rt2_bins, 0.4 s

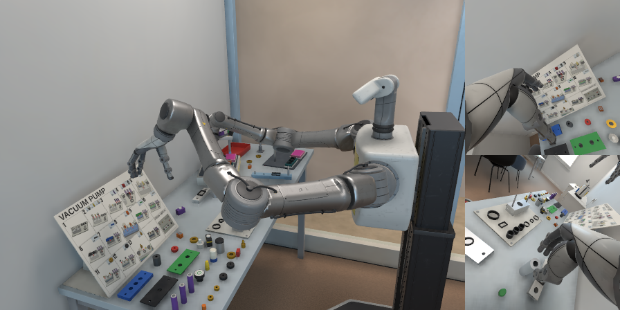R 738 -182 898, 0 0 -100, -13 99 0, 38, tips 14 23 134, 26 78 135, 7 78 135, -11 43 71. L 743 302 1112, 0 0 -100, -100 0 0, 104, tips 9 10 133, 25 -112 135, 6 -113 135, -11 -113 131. Base. Camera 145 1240 1583, 31 -88 -36, -95 -31 -5

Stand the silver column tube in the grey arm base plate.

0 129 130 127 128 129 130 160 128 128 128 128 128 128 128 128 128 128 128 128 128 128 128 128 128 128 0 128 128 128 128 128 128 128 128 128 128 128 128 128 128 128
